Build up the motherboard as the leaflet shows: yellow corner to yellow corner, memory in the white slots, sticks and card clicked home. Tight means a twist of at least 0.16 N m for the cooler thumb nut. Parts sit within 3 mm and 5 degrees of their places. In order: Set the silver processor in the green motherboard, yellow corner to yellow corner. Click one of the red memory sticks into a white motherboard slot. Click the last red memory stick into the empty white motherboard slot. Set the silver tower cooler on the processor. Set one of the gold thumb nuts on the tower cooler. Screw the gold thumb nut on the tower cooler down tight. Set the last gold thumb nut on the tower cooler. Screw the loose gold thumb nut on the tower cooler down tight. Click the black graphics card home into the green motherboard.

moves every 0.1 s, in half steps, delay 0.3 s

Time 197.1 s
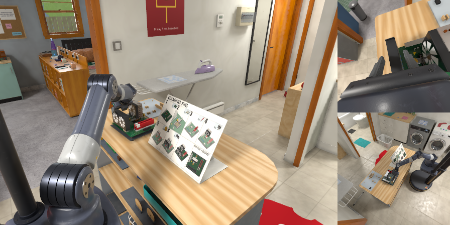C525 R418633551454571553576500565055e437560441

R500452423
R498466425
R498482435
R499502460
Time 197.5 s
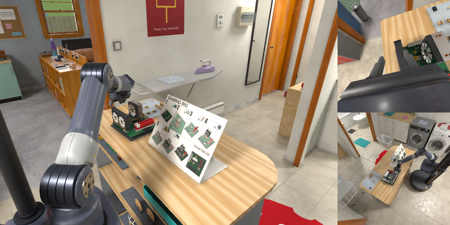C525 R418619542454571553576500565055e437546432

R499514484
R499514496
hold
R502502500
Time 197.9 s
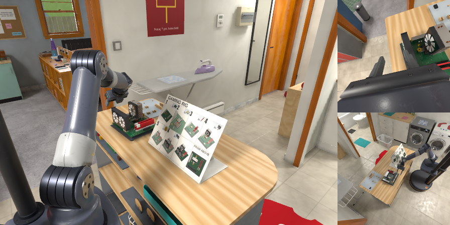C525 R418614529454571553576500565055e436536421

R502502500
hold
hold
hold
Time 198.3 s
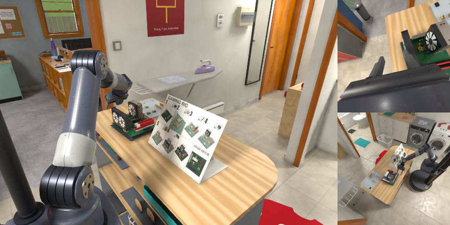C525 R417615529454571553576500565055e436536422

hold
hold
hold
hold
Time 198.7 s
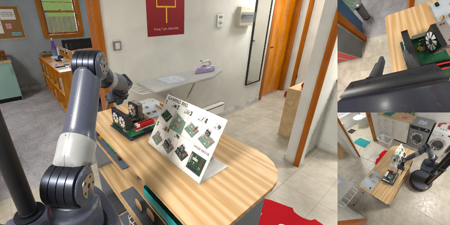C525 R418616529454571553576500565055e436536422

hold
hold
hold
hold
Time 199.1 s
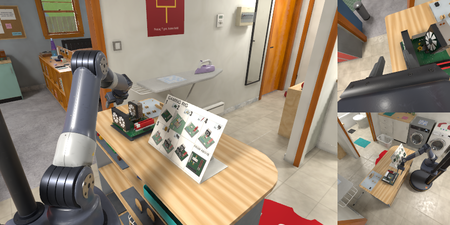C525 R418616529454571553576500565055e436536422

done
